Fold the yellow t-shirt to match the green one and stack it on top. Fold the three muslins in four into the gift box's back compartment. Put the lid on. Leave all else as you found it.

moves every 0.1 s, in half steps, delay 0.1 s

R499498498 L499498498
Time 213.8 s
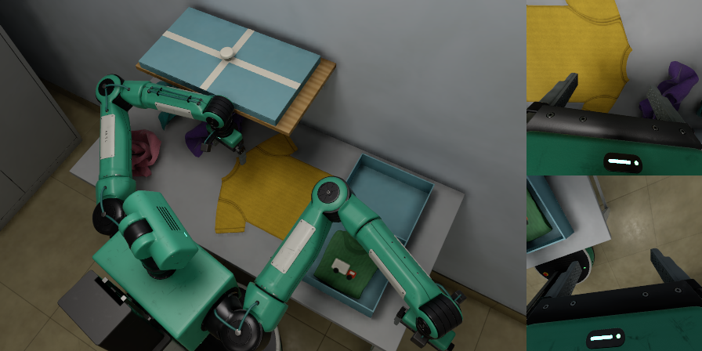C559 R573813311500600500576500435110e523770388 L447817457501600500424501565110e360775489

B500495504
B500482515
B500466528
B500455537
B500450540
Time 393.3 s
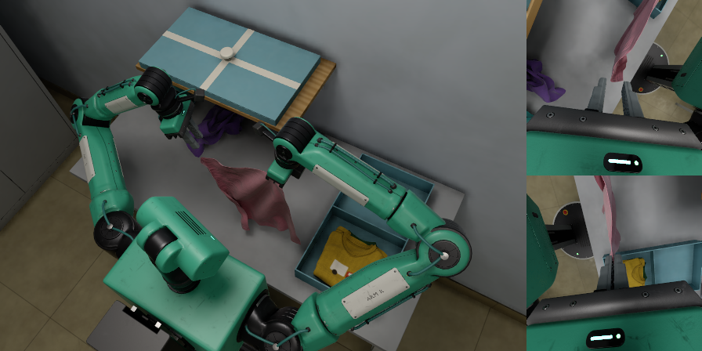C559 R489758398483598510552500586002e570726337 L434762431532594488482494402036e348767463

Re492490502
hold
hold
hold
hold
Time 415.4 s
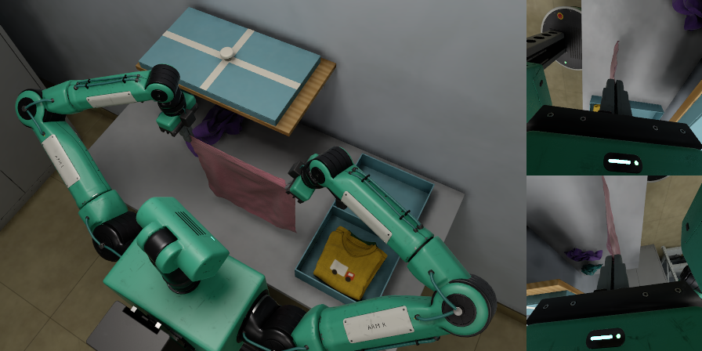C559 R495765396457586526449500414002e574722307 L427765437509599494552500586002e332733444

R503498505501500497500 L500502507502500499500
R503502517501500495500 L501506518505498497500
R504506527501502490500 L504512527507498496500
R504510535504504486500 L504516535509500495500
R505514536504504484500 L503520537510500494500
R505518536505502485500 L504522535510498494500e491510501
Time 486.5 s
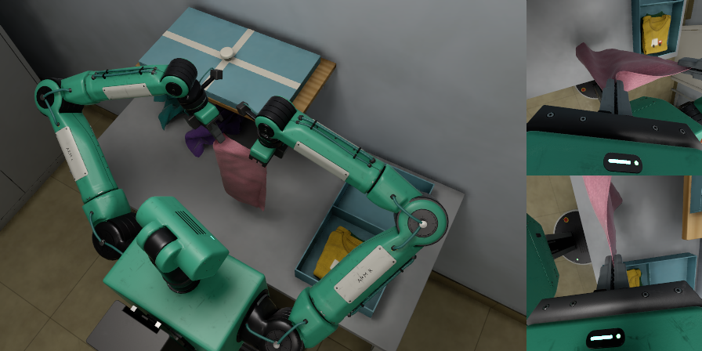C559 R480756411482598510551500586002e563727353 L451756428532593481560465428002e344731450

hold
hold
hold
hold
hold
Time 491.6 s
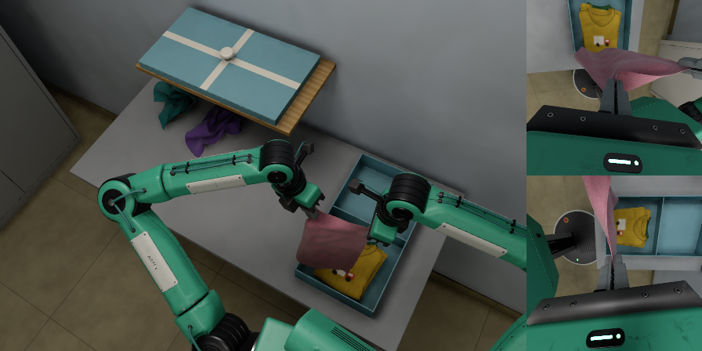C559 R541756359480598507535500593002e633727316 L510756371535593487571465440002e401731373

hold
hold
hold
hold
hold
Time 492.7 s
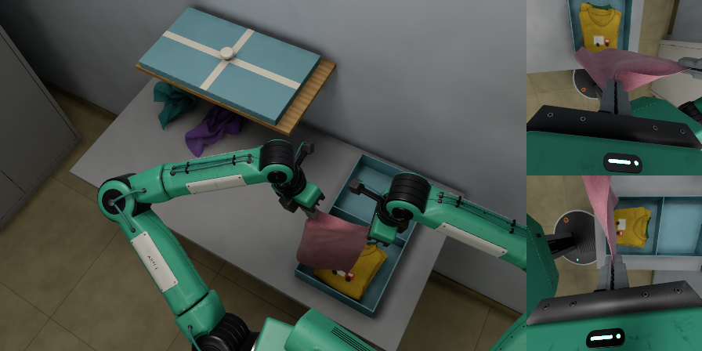C559 R541756359480598507535500593002e633727316 L510756371535593487571465440002e401731373

R526500529503504498500 L528500537504500500500
R532500539505508497500 L536500546506502499500e533492518
R535500544504508495500 L542498552508502498500e538492517
R536498546504508495500 L541498555508500498500e541492518
R536498546506508494500 L542498556508500498500e542496520
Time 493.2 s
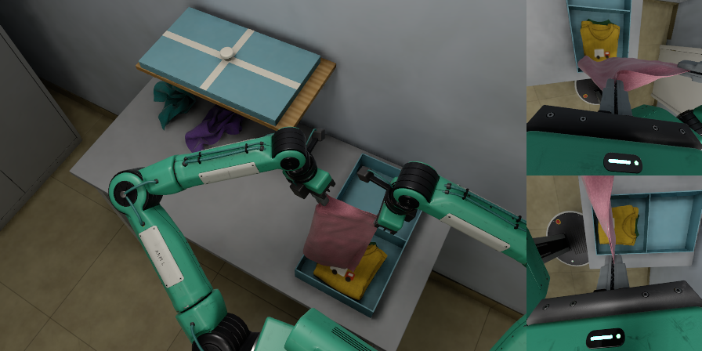C559 R548756368483598511540497592002e634728316 L518756382536593490570466437002e408730377

R539498547507508496500 L542498556508502498500e543498521
R540500548505508497500 L541500555508502498500e543500521
R538498549505508497500 L542500556508500498500e543500519
R538498549506508494500 L542498556507500496500e545500518
R538498549506508494500 L541498555507502496500e545500518
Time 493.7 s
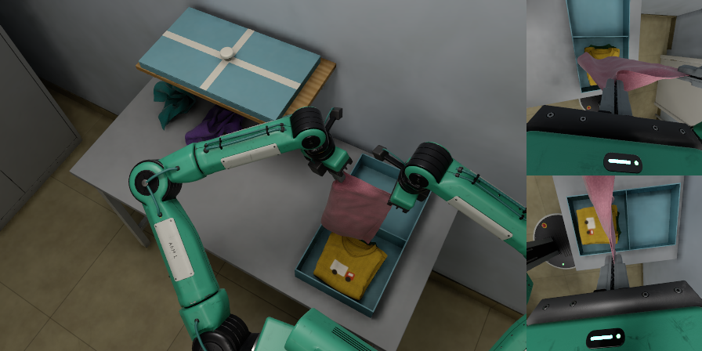C559 R559756381487598516547492588002e634730317 L529756398537593496569469435002e420729382

R538498549507508496500 L541498555508502498500e547502517
R539500551507508496500 L542500556510500497500e549502516
R540502553507506496500 L541500555510500497500e546504515
R538500554509502495500 L539502556511500496500e546504515
R538504554509500495500 L539504556511500496500e545506513
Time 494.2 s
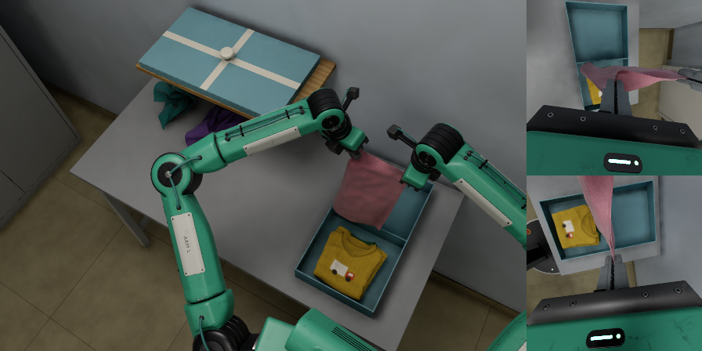C559 R569756396492597522552485584002e633731319 L540757413540592501567472432002e431729386

R538506554509500495500 L540506557511500496500e548508514
R539508556509502495500 L540508557511500496500e548512514
R540510557509502495500 L539510556512500497500e549512513
R540514557509500495500 L539512556512500497500e548514511
R539514556509500495500 L538512557511500496500e548516511
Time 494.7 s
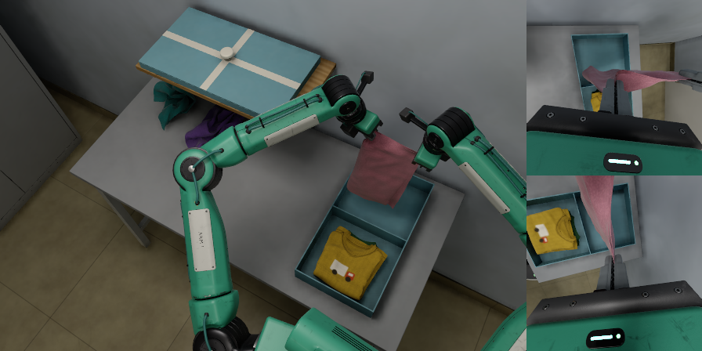C559 R580759412497596528552477583002e631733322 L552759430543590510566477429002e443731389

R538514554509502495500 L537512555511500496500e548518511
R535512552507502496500 L535514549510500497500e547518509
R529510541505500497500 L527510538510500497500e539514507
R520506530505500497500 L518506527e528514504
R508502514 L510500513503500498500e517508502
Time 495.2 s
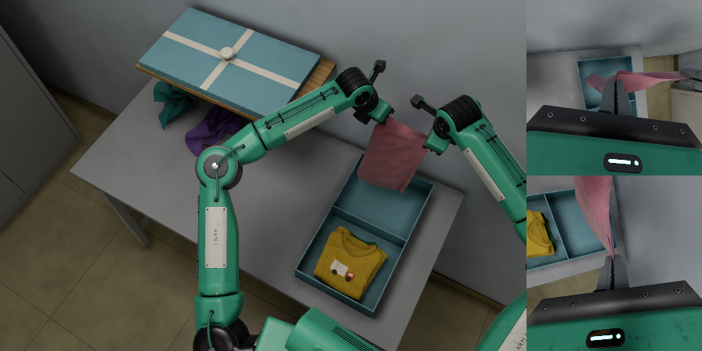C559 R590763427500594534551471581002e628737327 L561763444545587518565481427002e454734392

Le510504501
hold
hold
hold
hold
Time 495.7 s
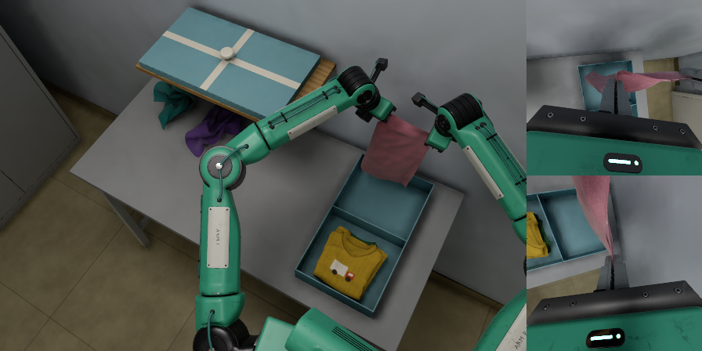C559 R591763429501594535551469580002e628737328 L563763446546587519565481426002e456734392

hold
R498496497
hold
hold
R499498498
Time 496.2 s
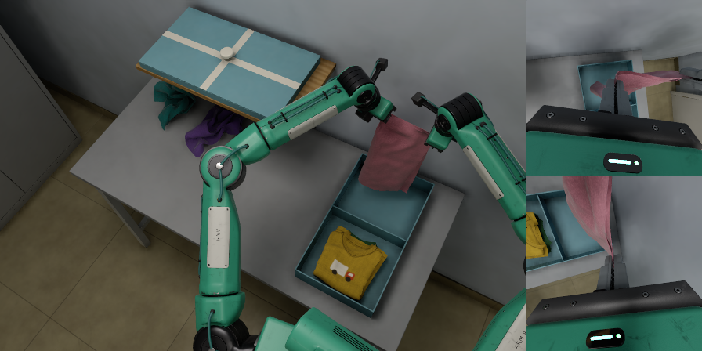C559 R591763429501594535551469580002e628737328 L563763446546587519565481426002e456734392

hold
hold
hold
hold
hold
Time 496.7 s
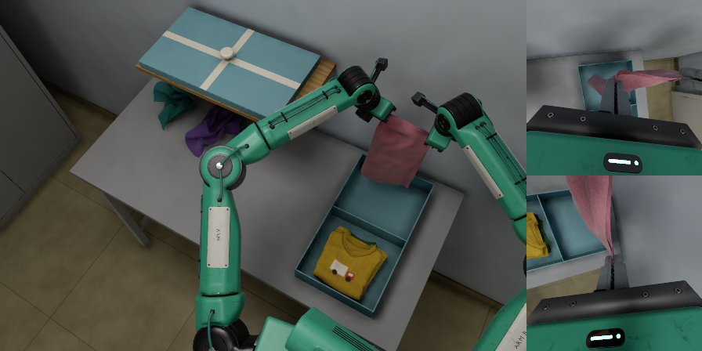C559 R591763429501594535551469580002e628737328 L563763446546587519565481426002e456734392

hold
hold
hold
hold
hold
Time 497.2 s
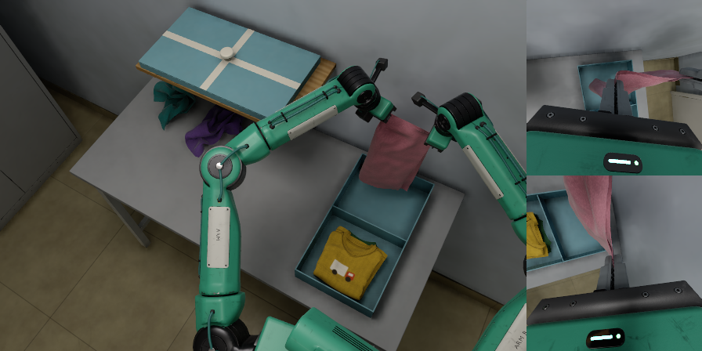C559 R591763429501594535551469580002e628737328 L563763446546587519565481426002e456734392

hold
hold
hold
hold
hold
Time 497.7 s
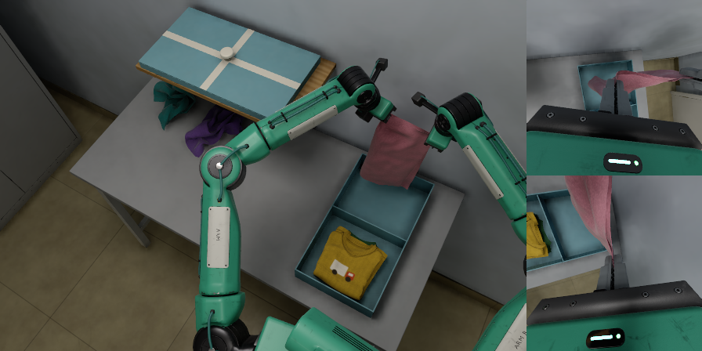C559 R591763429501594535551469580002e628737328 L563763446546587519565481426002e456734392

hold
hold
hold
hold
R504502502 L504504502501500502500
R510508508 L510512508
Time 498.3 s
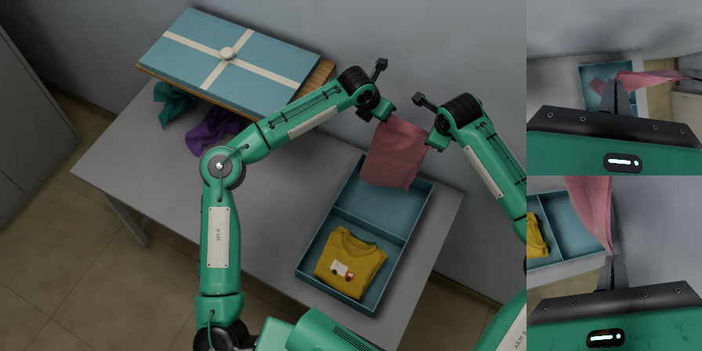C559 R591763429501594535551469580002e628737328 L563763446546587519565481426002e456734392

R515518514 L515524514502498503500
R517524518 L517530518503498505500
R516528516503500501500 L515534517505498504500
R513530514 L510536513505498504500
R508536507 L505540509
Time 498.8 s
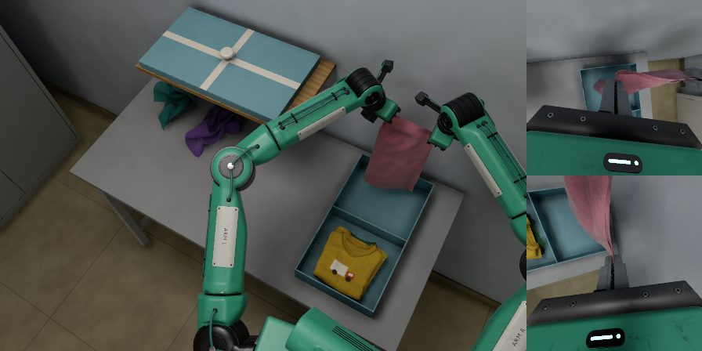C559 R595769433501594535551469580002e628741329 L566770450543588521566485427002e462737393

R503540505e501518506 L505542504e511522507
R501546502 L500544500e504520507
R498546497 L498546497e501522509
R495544491 L493544492e493522508
R492540486 L492542486e488518507
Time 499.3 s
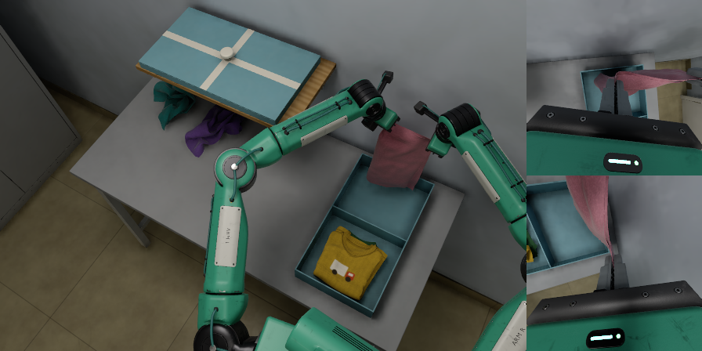C559 R596780435501593536551469580002e630746330 L568783452542588522567487427002e462742395

R490538478497500502500 L488538479498500501500e488516507
R485534474495500503500 L485534474497500502500e485514506
R482532469495500503500 L480532470497502502500e480512505
R480530465495500503500 L480530465497502502500
R480530465495500503500 L480530465495500503500
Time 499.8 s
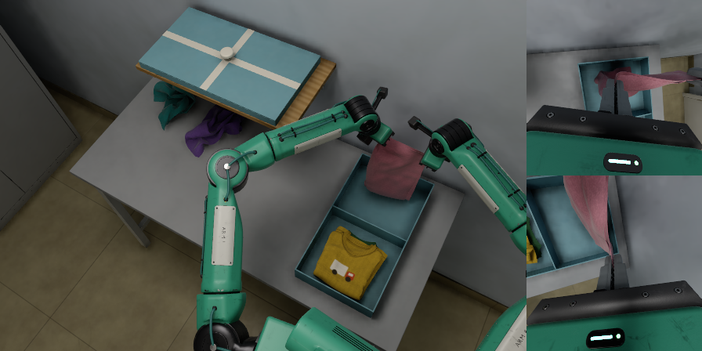C559 R593791429499594533551472581002e634750328 L564793447541589521567486427002e456745396

R481530467495500503500 L481532467495500503500
R484530468495498503500 L480532470497500502500
R481530467495498503500 L481530467497500502500
R481530467495500503500 L481530467495502503500e487506501
R481530467495500503500 L481530467
